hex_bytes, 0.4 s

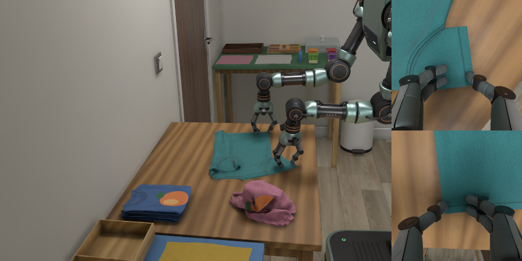R 257 839 1902, -1 100 -2, -100 -1 9, 32, tips 0 -25 145, 12 24 147, -12 24 146. L 304 838 1585, -9 98 16, 97 5 23, 32, tips 0 25 145, 12 -24 147, -12 -24 147. Base. Camera 861, -3 39 92, 100 7 0

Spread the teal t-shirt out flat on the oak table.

7FD80583B800800800BE68008008008008008008008008007F3803837800800800BDA800800800800800800800800800800800800
